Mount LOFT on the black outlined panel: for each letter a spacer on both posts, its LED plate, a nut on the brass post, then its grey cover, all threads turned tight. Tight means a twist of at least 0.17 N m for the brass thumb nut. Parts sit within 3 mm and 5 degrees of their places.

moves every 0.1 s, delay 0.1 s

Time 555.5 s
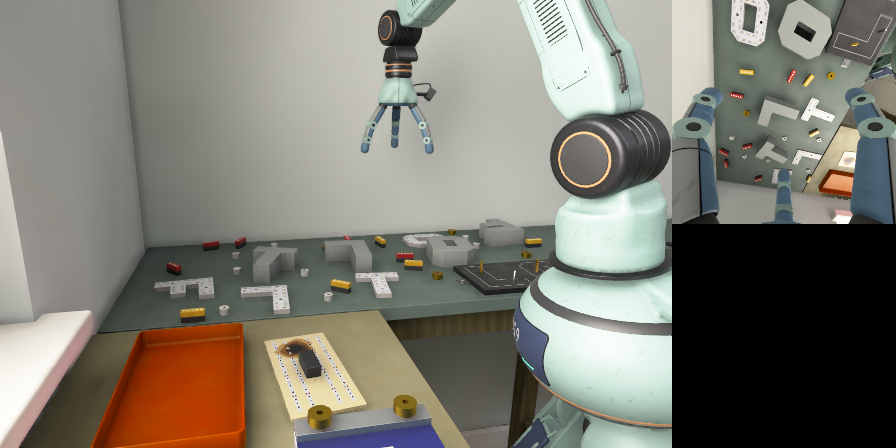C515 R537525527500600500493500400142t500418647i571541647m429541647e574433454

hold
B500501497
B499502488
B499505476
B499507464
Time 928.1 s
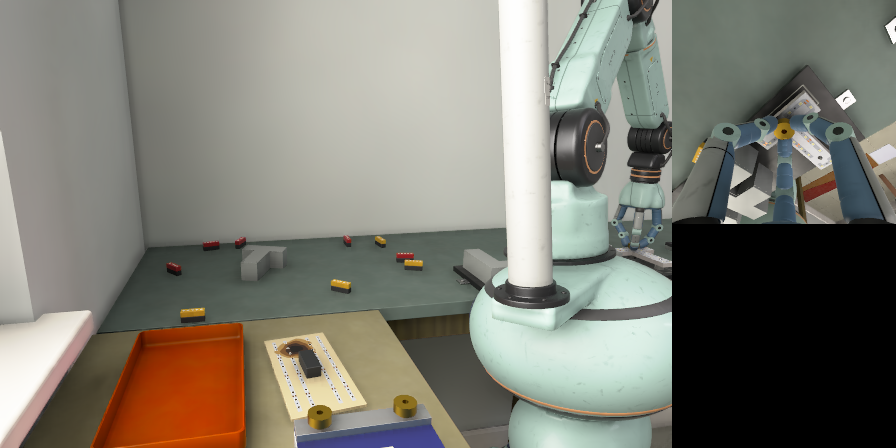C515 R681583522501600500544500410018t500483646i515507646m486509646e633454491

R501500500500510500500
R500500500500510500500
R500500500500510500500
R500500500500511500500
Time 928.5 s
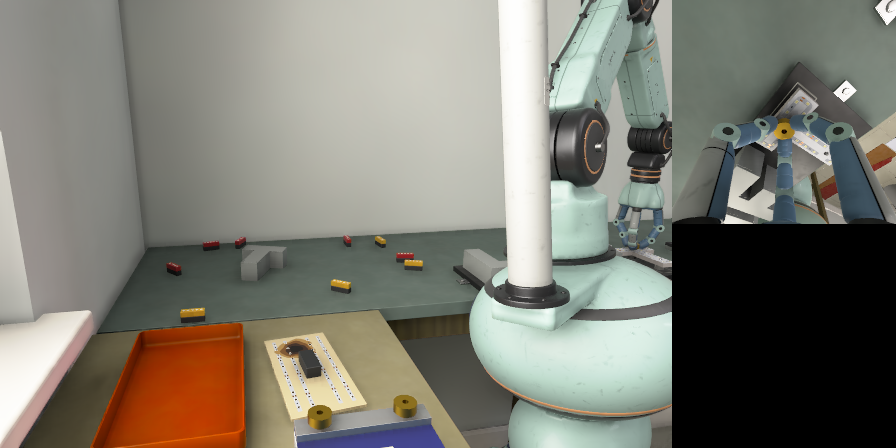C515 R681583522500600500531500405018t500483646i515507646m486509646e633454491

R500500500500511500500i471489481m523479481
R501500500500510500500
R501500500500510500500
R500500500500511500500
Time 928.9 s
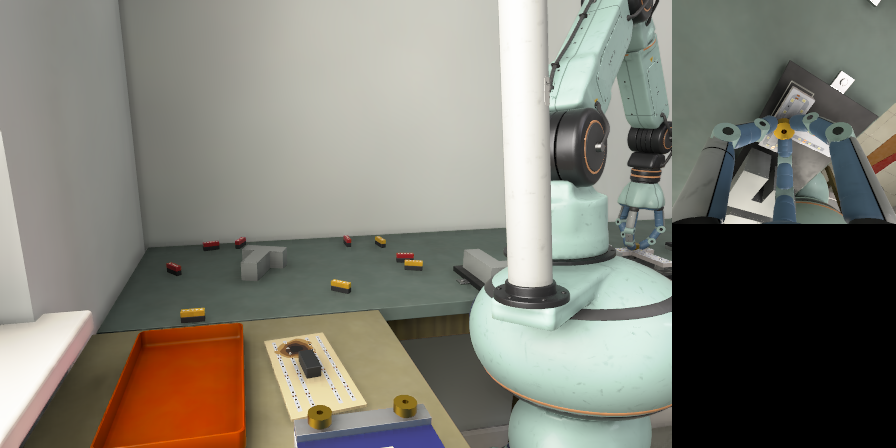C515 R681583522500600500516500401018t500483646i515507646m486509646e633454491

R500500500500511500500
R500500500500510500500i470490481m522478481
R500500500500508500500
hold
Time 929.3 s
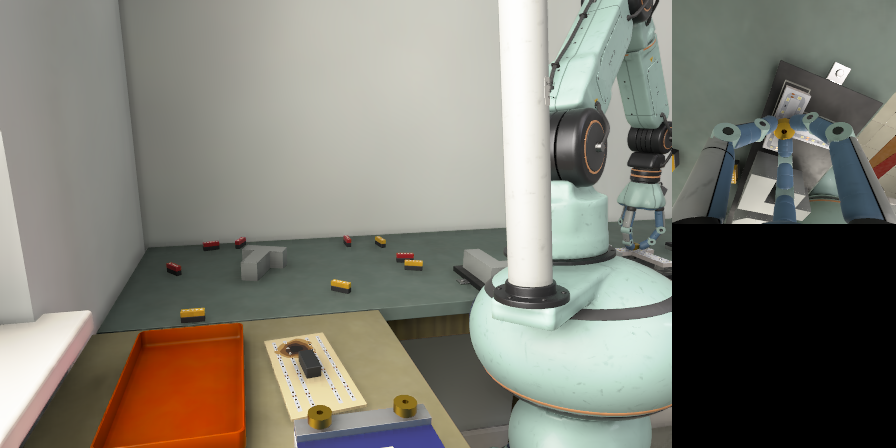C515 R681583522500600500503500400018t500483646i516507646m487510646e633454491

hold
R501499500t501518491i476493486m519485487
R501498500t500506497i491498496m506493496
R500495500t500499500i501500500m499500500
R500492499t500497500i503501500m497501500
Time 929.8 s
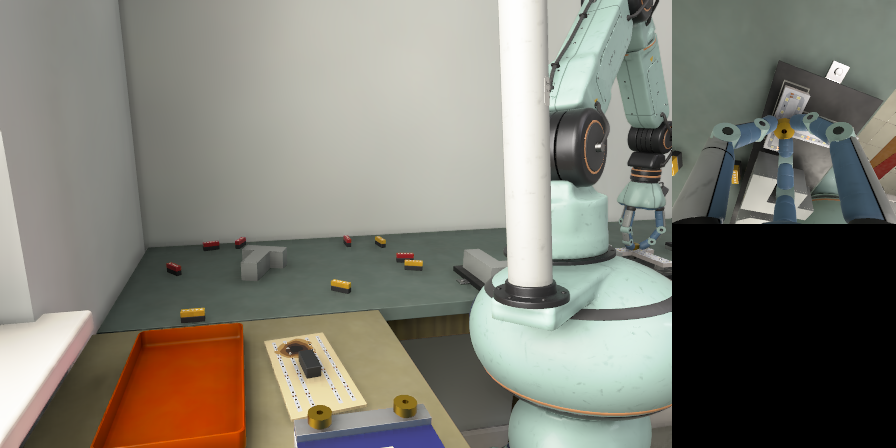C515 R681582522500600500502500400020t500482647i517507646m486511646e632454491

R500490499t500495500i504502500m496502500
R500491500t500493500i504504500m494502500
Rt500495500
R500499500t500498500
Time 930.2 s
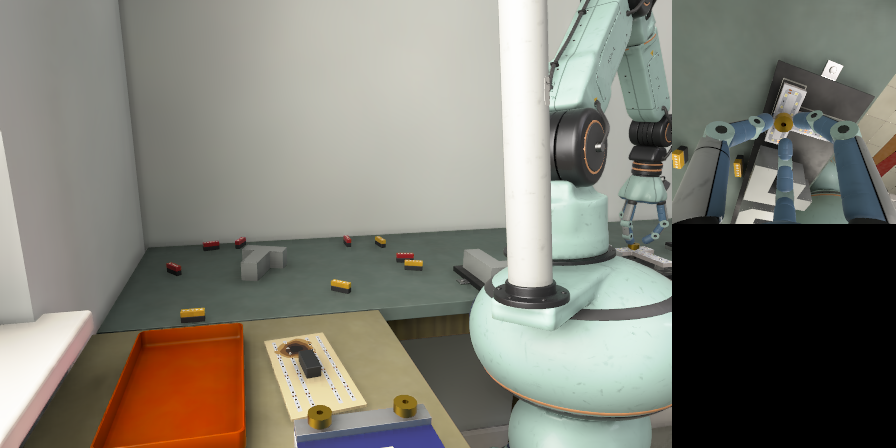C515 R681579522501600500501500400032t500475647i521511646m480513646e631452490

Ri501502501
hold
R499499500t500494500i506504500m494503500
R493495500500499500500t500485500i513508500m487507500
R486491501500497500500
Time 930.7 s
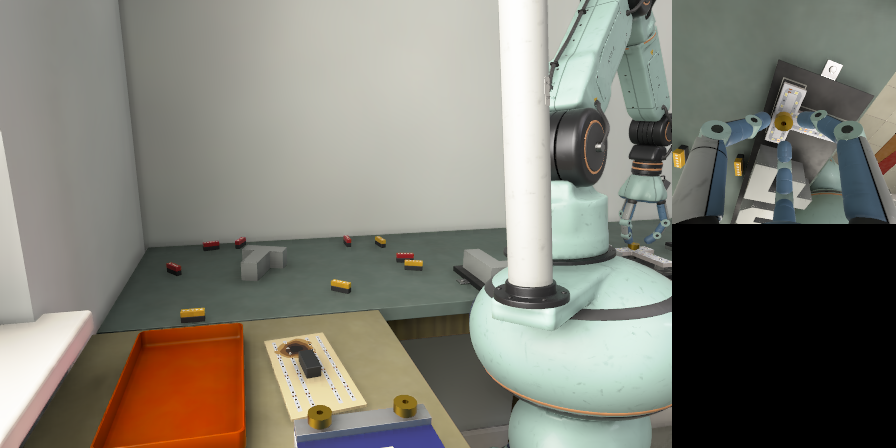C515 R680578522500600500502500400046t500468647i527515647m474516646e630451489

R474490501500493500500m492504500
R463492501500491500500
R452494501499489500500
R449497501499487500500
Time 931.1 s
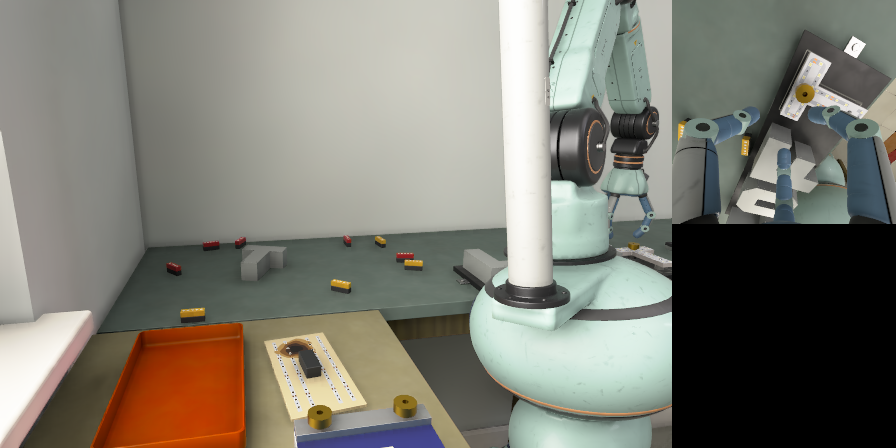C515 R665574523501600500514500401063t500460647i534520647m466520647e620445488

R446499501500486501500
R445500501500486501500
R445500500500487501500
R445500500500487501500
